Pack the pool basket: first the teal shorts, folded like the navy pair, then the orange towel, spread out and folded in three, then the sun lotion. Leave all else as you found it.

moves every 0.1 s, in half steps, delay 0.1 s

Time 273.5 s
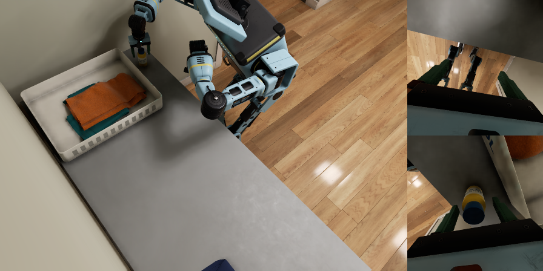C558 R432826586500600500406500466075e466762655 L513806528506600506435500576110e527760450

R500526500
R500522500
R500514500
hold
hold
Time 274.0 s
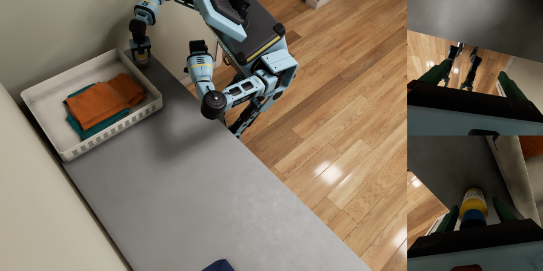C558 R432832586500600500406500466075e465764655 L513806528506600506435500576110e527760450

hold
hold
hold
L499498502
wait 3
R501500498500500500497
R502500494
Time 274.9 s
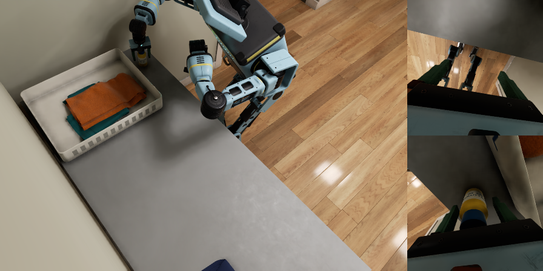C558 R432832586500600500406500466074e465764655 L513806529506600506435500576110e526760450

R502500494500500500497
R502500497
R501500498500500500497
hold
R500500500500500500497
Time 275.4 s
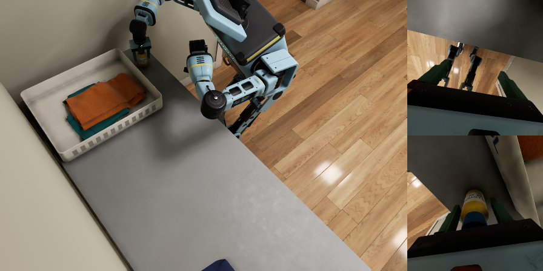C558 R432832585500600500406500466066e465765654 L513806529506600506435500576110e526760450

hold
R500500500500500500497
hold
R500500500500500500497
hold
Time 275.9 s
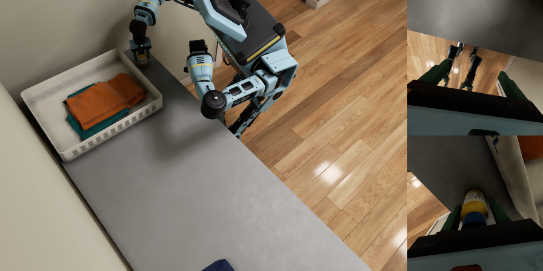C558 R432832585500600500406500466060e465765654 L513806529506600506435500576110e526760450

R500500500500500500497
hold
R500500500500500500497
hold
R500500500500500500497
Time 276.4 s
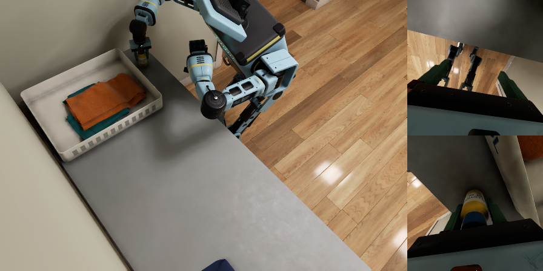C558 R432832585500600500406500466051e465765654 L513806529506600506435500576110e526760450

hold
R500500500500500500497
hold
hold
R500500500500500500497
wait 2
R500486500
R500470500
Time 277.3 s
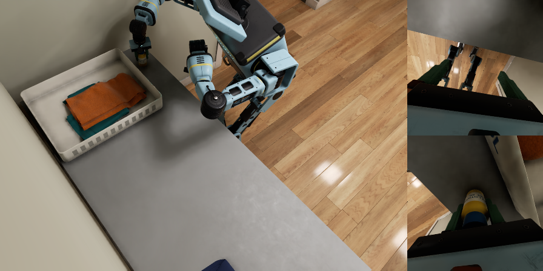C558 R432832585500600500406500466047e465765654 L513806529506600506435500576110e526760450

R498460499 L500500500
R498458499
R498458499
R496458499e500482500
R494458498e498480496
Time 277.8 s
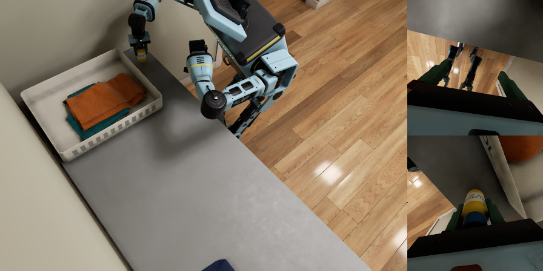C558 R432821585500600500406500466047e465762654 L513806529506600506435500576110e526760450

R495458496 L500500500
R491458496
R485460494
R474458491
R467458487
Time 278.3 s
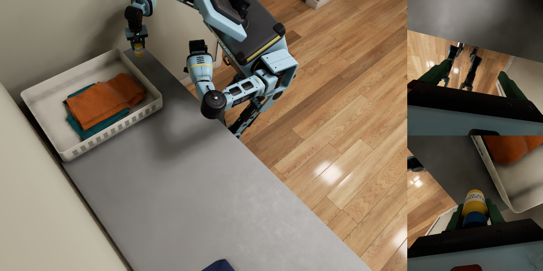C558 R429810584500600500406500466047e464758653 L513806529506600506435500576110e526760450

R458462483
R452466481
R448474479
R447486477e479486454
R441498473e478490446
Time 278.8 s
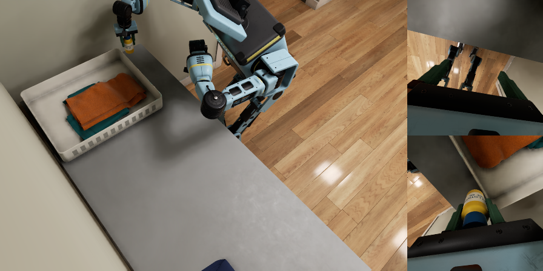C558 R416801579500600500406500466047e460755643 L513806529506600506435500576110e526760450

R436506469e477496437
R433514466
R434520465
R446526472
R458528479
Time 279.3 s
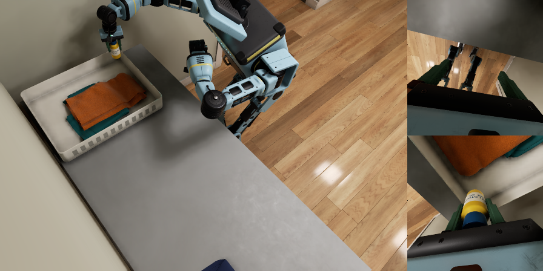C558 R399805570501600500406501466047e454754626 L513806529506600506435500576110e527760450

R474538488
R486548495
R490558497
R492562497
R497556498e498520493
